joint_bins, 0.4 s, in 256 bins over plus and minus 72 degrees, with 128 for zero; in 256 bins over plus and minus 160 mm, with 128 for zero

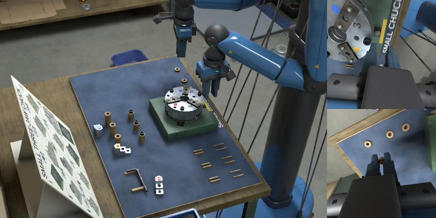R joints -7 -24 130 0 -106 -160, 280 -190 127, 0 0 -100, 23 97 0, 12. L joints -43 -14 121 0 -107 -47, 268 35 115, 0 0 -100, -100 0 0, 20. Torso joints 828. Base. Camera 934 1249 1250, -29 -69 -66, -93 35 4

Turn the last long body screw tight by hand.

127 128 128 128 128 129 0 121 134 122 128 128 135 54 128 128 128 128
